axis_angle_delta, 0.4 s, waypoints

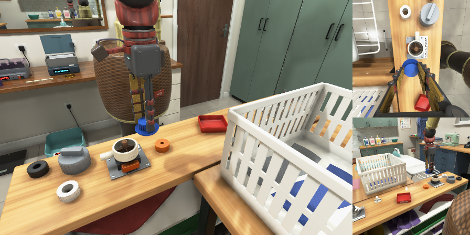R 505 -298 147, -1 0 -100, -96 30 1, 40. Camera 835 -527 391, -60 61 -52, 71 71 1

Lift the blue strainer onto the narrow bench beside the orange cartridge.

position: 5.2 7.2 -0.7; rotation: 0.71 -0.71 0.05 0.4; gripper: 3.4
